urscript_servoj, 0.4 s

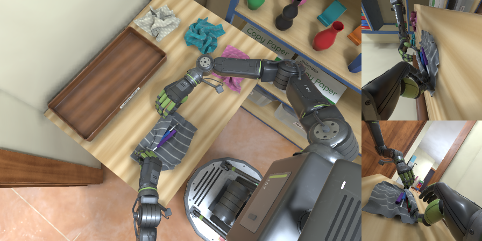R joints 40 44 -52 83 140 -53 -85, 480 -92 44, 5 70 -71, 18 69 70, 39, tips 15 20 124, 21 74 126, 3 74 125, -13 75 122, -27 77 109. L joints 29 53 -53 125 33 -33 -35, 454 100 35, 77 -7 -64, -1 99 -12, 0, tips 16 -42 123, 22 -55 125, 4 -54 125, -13 -50 122, -28 -52 110. Torso joints 381. Base. Camera 295 96 933, 14 -21 -97, -81 -59 1
servoj([0.7002, 0.7724, -0.9082, 1.4563, 2.4470, -0.9166, -1.4758]) # right
rq_move(152) # right
set_thumb([0.015, 0.020, 0.124]) # right
set_index([0.021, 0.074, 0.126]) # right
set_middle([0.003, 0.074, 0.125]) # right
set_ring([-0.013, 0.075, 0.122]) # right
set_little([-0.027, 0.077, 0.109]) # right
servoj([0.5001, 0.9204, -0.9246, 2.1880, 0.5808, -0.5818, -0.6102]) # left
rq_move(255) # left
set_thumb([0.016, -0.042, 0.123]) # left
set_index([0.022, -0.055, 0.125]) # left
set_middle([0.004, -0.054, 0.125]) # left
set_ring([-0.013, -0.050, 0.122]) # left
set_little([-0.028, -0.052, 0.110]) # left
set_torso([0.381])
set_base([0.000, 0.000, 0.0000])

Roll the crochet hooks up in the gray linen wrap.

servoj([0.6998, 0.7510, -0.9171, 1.4689, 2.4264, -0.8867, -1.4625]) # right
rq_move(151) # right
set_index([0.021, 0.073, 0.126]) # right
set_middle([0.004, 0.073, 0.125]) # right
set_ring([-0.013, 0.074, 0.122]) # right
set_little([-0.027, 0.076, 0.109]) # right
rq_move(254) # left
set_thumb([0.016, -0.050, 0.119]) # left
set_index([0.021, -0.048, 0.122]) # left
set_middle([0.004, -0.051, 0.124]) # left
set_little([-0.028, -0.051, 0.110]) # left
